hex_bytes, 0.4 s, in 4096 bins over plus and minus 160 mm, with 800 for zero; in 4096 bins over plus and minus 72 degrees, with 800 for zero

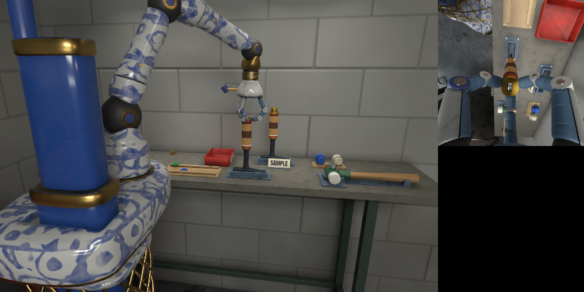R 107 211 1049, -3 100 1, 57 1 82, 27, tips 0 -24 132, 18 10 132, -18 9 132. Base. Camera 431, 0 28 96, 100 1 0

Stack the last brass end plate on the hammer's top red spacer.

8028017F4800800800D488007E381581481880C7EE806813800800800
